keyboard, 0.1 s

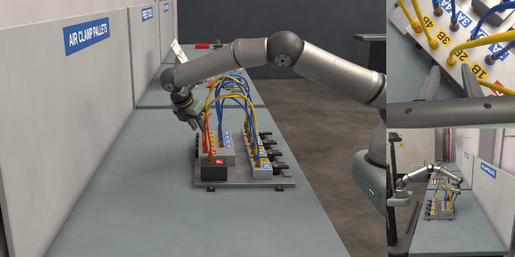R 12 436 1402, 37 83 42, 75 0 -66, 32. Base. Camera 552, -1 30 95, 100 2 0

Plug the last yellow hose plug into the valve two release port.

> a13 r16 s7 k1
